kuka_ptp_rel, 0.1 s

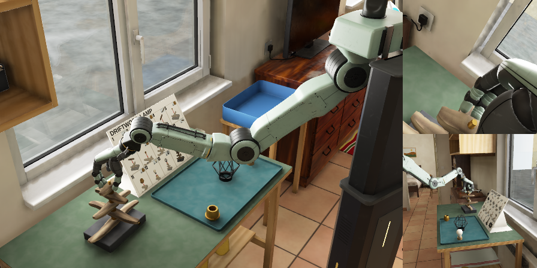R joints -61 44 65 -12 -73 32, 467 673 221, -8 12 -99, 85 53 0, 32, tips 20 30 149, 31 81 150, 8 81 150, -13 52 67. Torso joints 704. Base. Camera -765 1050 1196, 72 -45 -53, -53 -85 0

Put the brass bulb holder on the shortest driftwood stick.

GRIP(47.1)
SET_thumb({thumb_x 0.0, thumb_y -1.2, thumb_z 0.0})
SET_middle({middle_x 0.0, middle_y 1.0, middle_z 0.0})
SET_ring({ring_x 0.0, ring_y -0.8, ring_z 2.9})
